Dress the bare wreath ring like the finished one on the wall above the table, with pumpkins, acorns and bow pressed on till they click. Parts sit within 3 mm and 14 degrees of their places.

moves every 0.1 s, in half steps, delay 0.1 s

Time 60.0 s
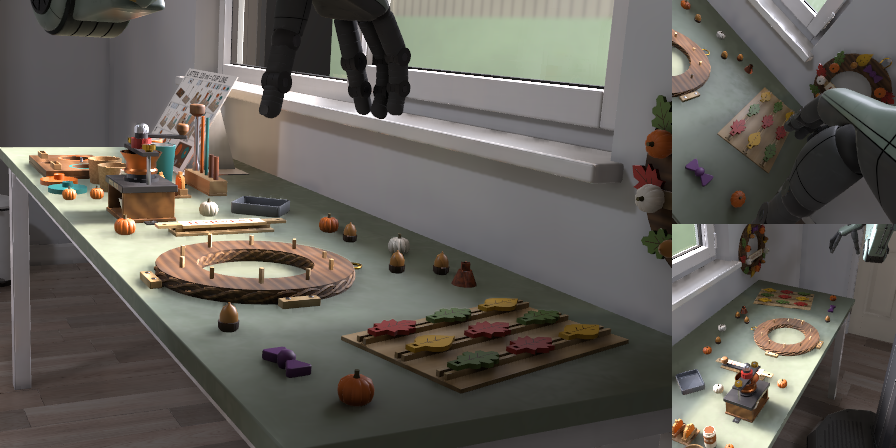C512 R504516478500600500571500570115t519487648i527625649m505626650r484626645e434491513

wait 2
Ri501500500m501500500r500488501
Ri502500500m502500500r500451492
Ri503500500m502500500r502430465
Rm502500500r503441438
Rr504473445
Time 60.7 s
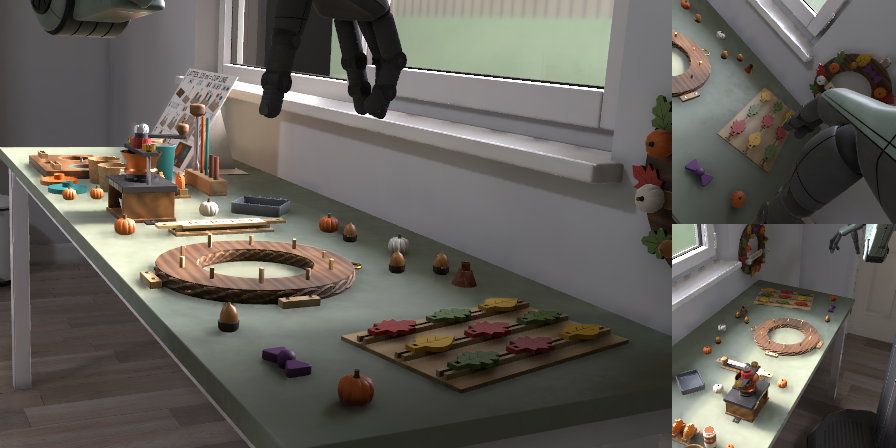C512 R504516478500600500571500570115t519487648i530625649m507626650r484562623e434491513

hold
Rr500500491
Ri500499500
R506514508500510500500t500504501i500494501m500496500
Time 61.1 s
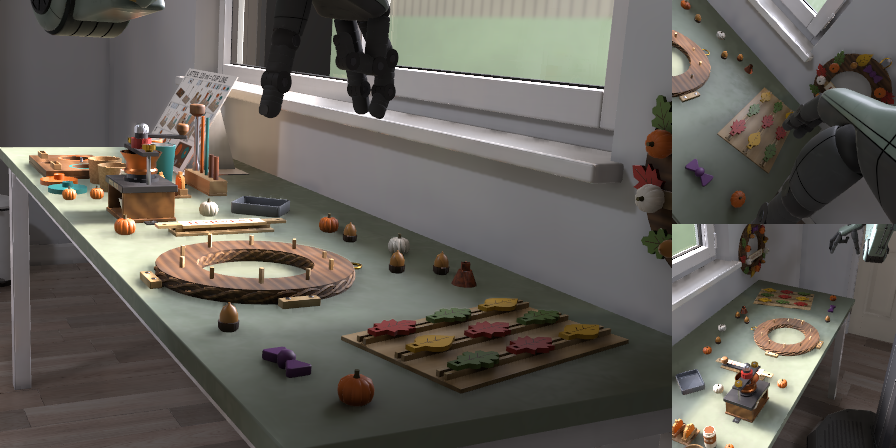C512 R504516478500600500571500570115t519487647i530625649m508626650r487548580e434491513

R514534520500524500500t500507501i500491501m500493500
R525558533500538500500t500510501i500489500m500490500
R535576543500552500500t500510500i500490500m500490500
R539584549498560500500t500510500i500490500m500489500
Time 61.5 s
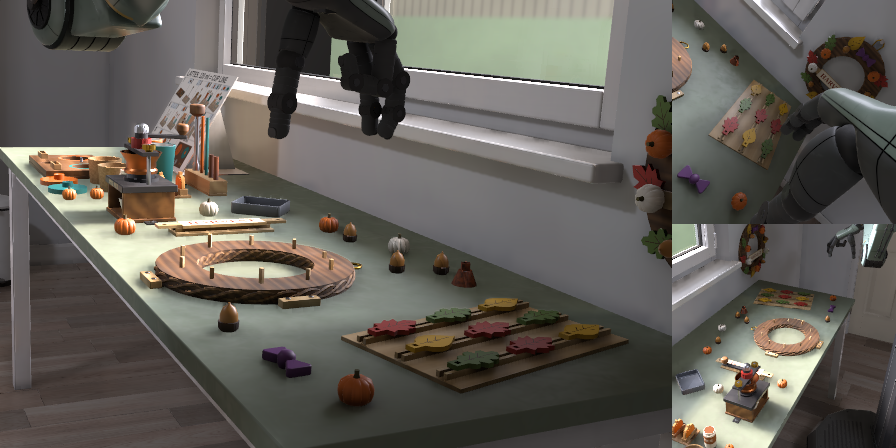C512 R508526483499600501585500552100t520496649i530613650m508617650r487548580e429500523

R539584551498562498500t500510500i500490500m500489500
R537584551498562498500t500511500i500489500m500489500
R537582549498562498500t500511500i500489500m500489500
R537576547498560498500t500511500i501495500m500489500
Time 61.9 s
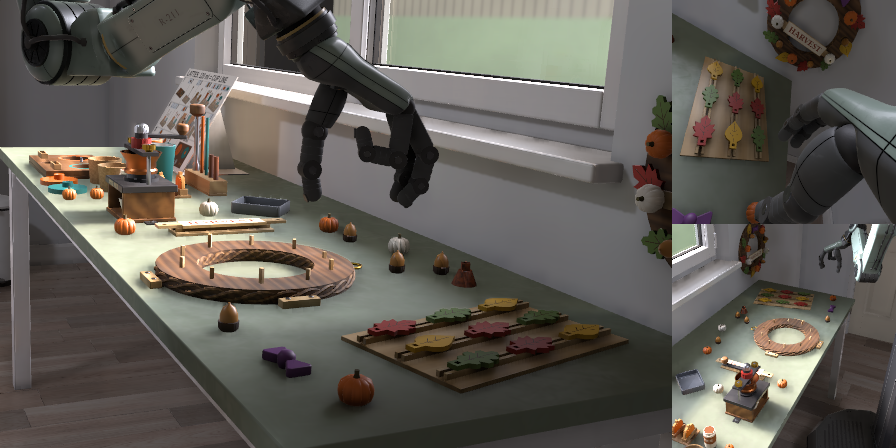C512 R517545494499600501600501507073t520509649i530600650m508603650r487548580e422510540

R535570545498556498500t500508500i500496500m500495500
R535564543498552498500t500503500i500497500m500496500
R531558539498548498500t500502500
R531552537498546498500t500504499i500497499m500496499r500500499
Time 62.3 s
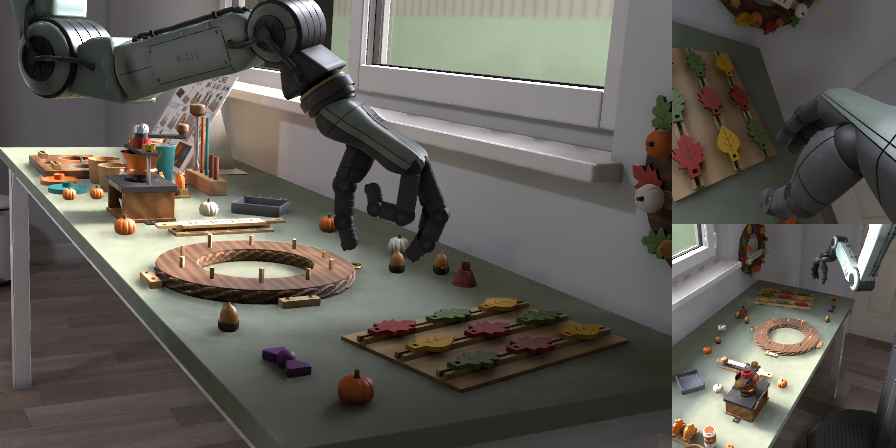C512 R525560504499600500594501466058t520518649i530594650m508595650r487548580e420512550

R529550537498546498500t499500500i501500500m500499500r500501500
R529546537498546498500t499500500i500501500r500500501
R529544537500544498500t500499500r500500501
R525544529500536500500
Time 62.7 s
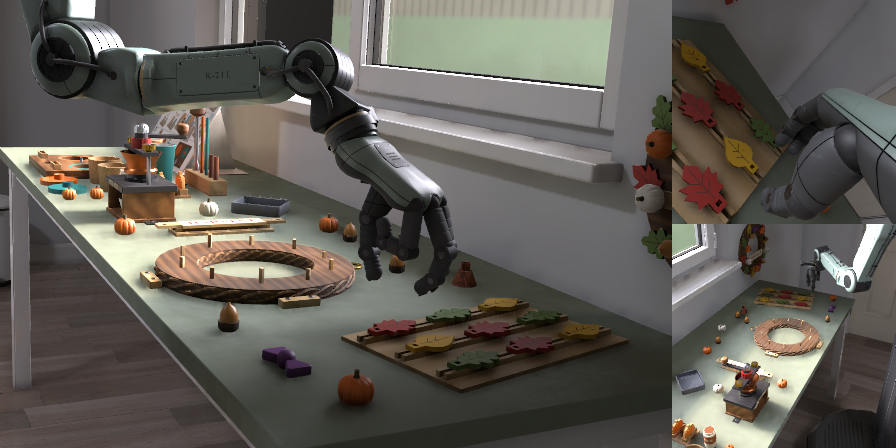C512 R531571512500600500576500435055t519519649i531593650m508593650r487548580e424511555

R519542522498526500500
R510528512498516500500
R502510504500506500500
hold
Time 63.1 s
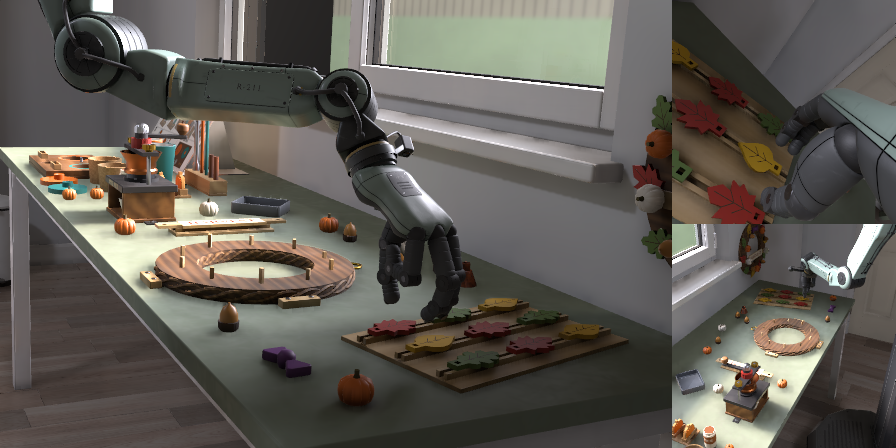C512 R535578516500600500564500423055t519519648i530593650m508593650r487548580e429510556

hold
R516508496t500501500i500499500m500499500
R532518491t500500501i501500500m501500500
R532522491t501510499i500495499m500495499r500500498
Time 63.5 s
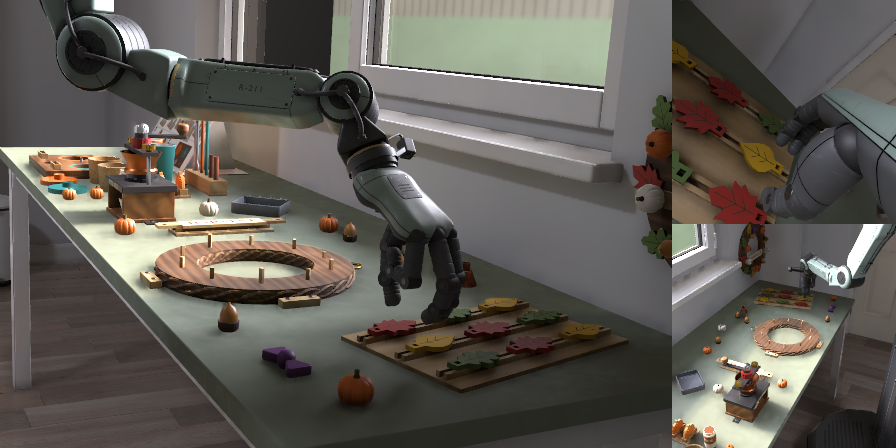C512 R537579515500600500564500423055t519519648i530593650m508593650r487548580e433508555

R520526493t500501500i500499500m500499500r500500499
R508526498t500504500i500498500m500498500
R502522500500500498500t501515497i499492499m500492498r500500498
R500522502t500499500i500499500m500499500r500500501
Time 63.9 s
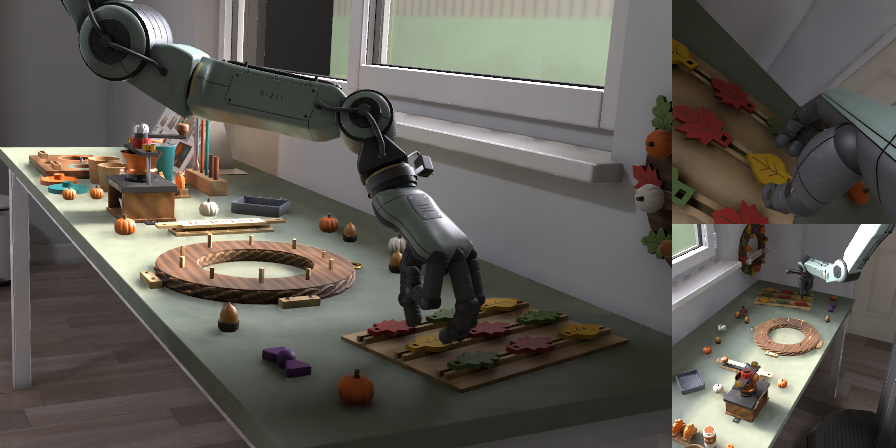C512 R541585514499600500564500423047t520524648i531591650m508590650r487548579e438505554

R500520500
R500512500
hold
hold
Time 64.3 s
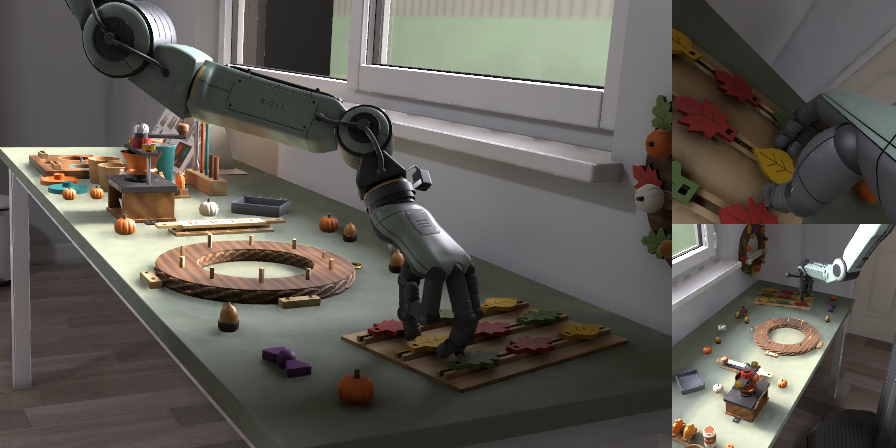C512 R541589514500600500564500423048t520523648i531590650m508589650r487548580e439505553

hold
Rt500501500i500499500m500499500
Rt500504500i500495500m500495500
Rt500508500i500492500m500492500
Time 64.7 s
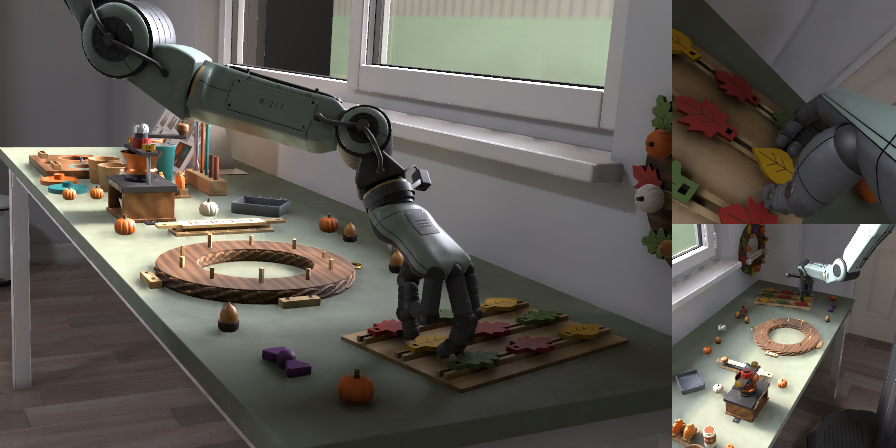C512 R541589514500600500564500423045t520524648i531588650m508588650r487548580e438505553

Rt500510500i500490500m500490500
Rt500501500i500499500m500495500
Rt500504499i499499499m500499499r500500499
Rt501511498i499497499m500498498r500500497
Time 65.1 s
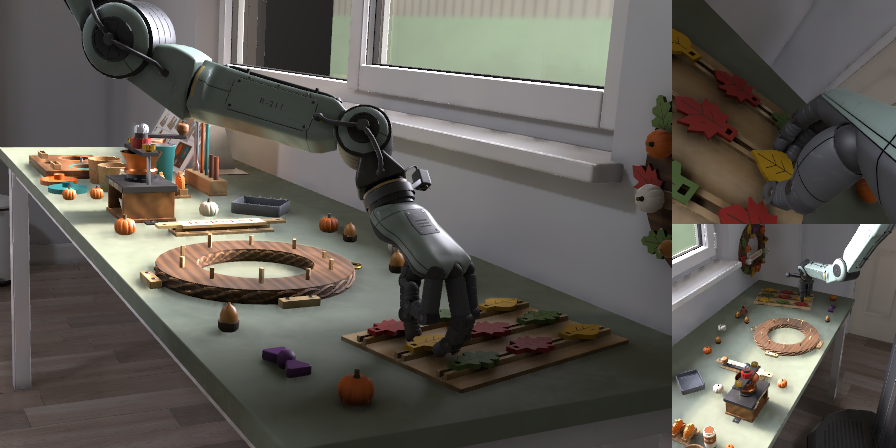C512 R541589514500600500564500423039t520526649i531584650m508583650r487548580e438505553

Rt501516497i499494499m500495498r500500496
hold
Rt501515497i499491499m500492498r500500497
Rm500491498r500500497
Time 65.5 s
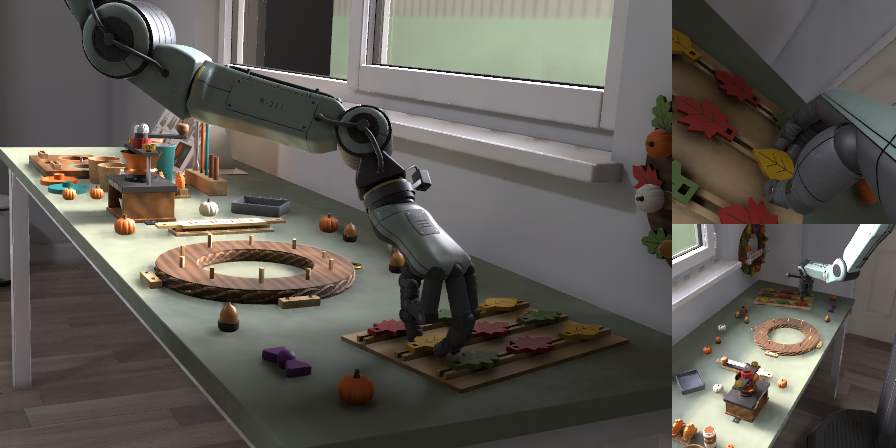C512 R541589514500600500564500423036t520528649i531584650m508584650r487548575e438505553

Rr500500497
Ri499492498r500500497
R500496500r500501497
R500474500
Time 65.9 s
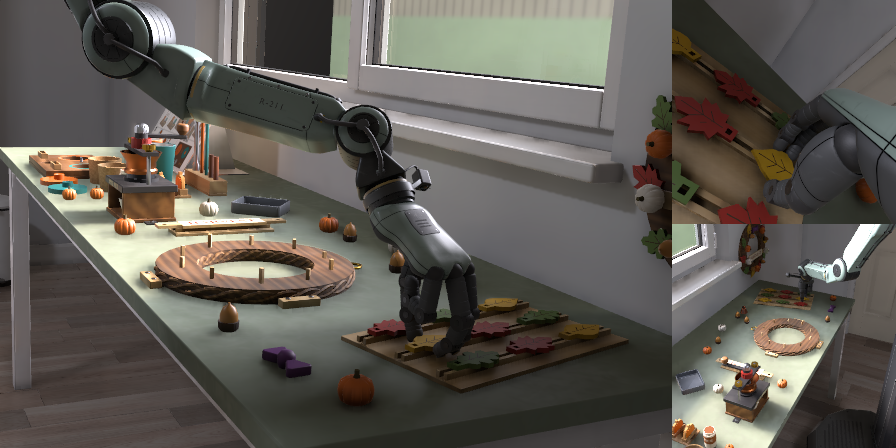C512 R541588514500600500564500423036t520528649i531583650m508583650r487549571e438505553

R502448508500502500500r500501497
R507440542500506500500
R510446578500508500500
R509468604500510502500r499502499
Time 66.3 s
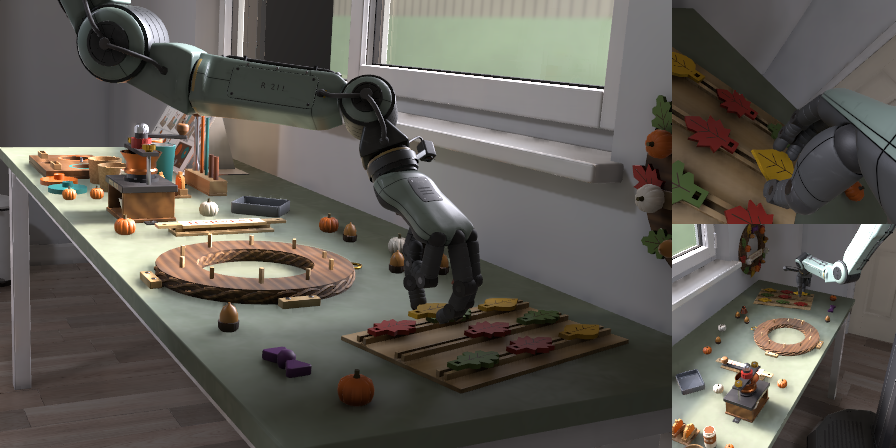C512 R542576523501600500561499421036t520528649i531583650m508583650r487550569e436507558

R505490618500514502500
R499500622500514502500
R491502620500514500500
R483502620502514500500
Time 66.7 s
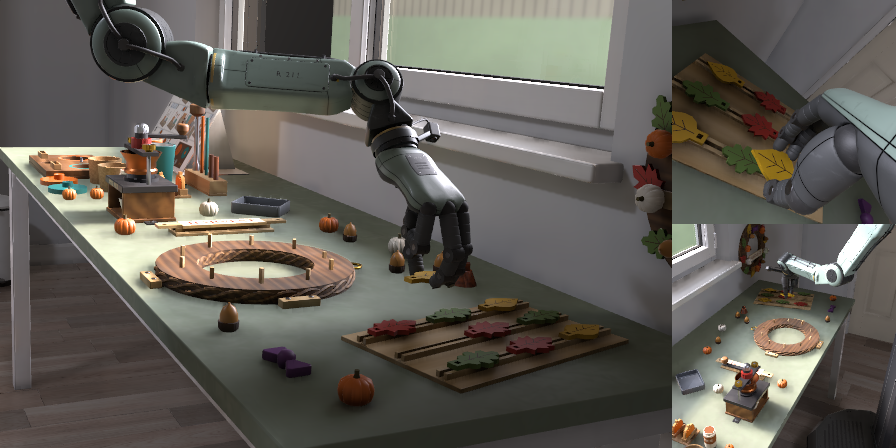C512 R542575549501600499552499414036t520528649i531583650m508583650r486552568e437506568

R475500619502512502500
R469498617500512502500
R463500615500512502500
R457502613502512502500
